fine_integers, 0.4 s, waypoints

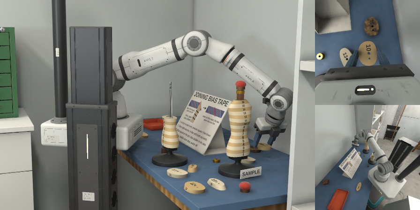R 46 -624 61, 46 25 -85, 49 -87 1, 55. Base. Camera -1707 -550 495, 97 19 -17, 19 -98 1
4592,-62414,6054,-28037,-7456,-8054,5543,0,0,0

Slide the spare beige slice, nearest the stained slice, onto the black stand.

3048,-55745,19303,-27927,-7627,-8004,4547,19,-3,-4
